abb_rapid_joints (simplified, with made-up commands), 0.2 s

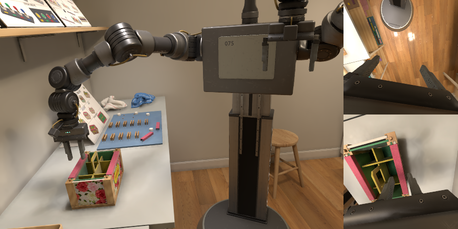R joints 102 10 126 70 57 24 -20, 569 -529 150, 0 -1 -100, 46 -89 1, 36. L joints 141 26 -99 129 -69 43 -162, 356 150 439, 0 0 -100, 0 100 0, 110. Torso joints 766. Base. Camera 1134 149 576, -84 -41 -34, -41 91 -8
T_ROB_R: MoveAbsJ [102.3,9.6,126.0,70.1,56.9,23.7,-20.1], v10, fine, tool0;
T_ROB_R: g_MoveTo 35.8;
T_ROB_L: MoveAbsJ [140.5,25.9,-98.5,129.4,-69.3,43.5,-161.7], v10, fine, tool0;
T_ROB_L: g_MoveTo 110.0;
Set_torso [766.3];
Set_base [0.0,0.0,0.0];

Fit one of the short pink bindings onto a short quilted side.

T_ROB_R: MoveAbsJ [104.9,7.9,122.7,76.7,58.6,22.0,-23.7], v150, fine, tool0;
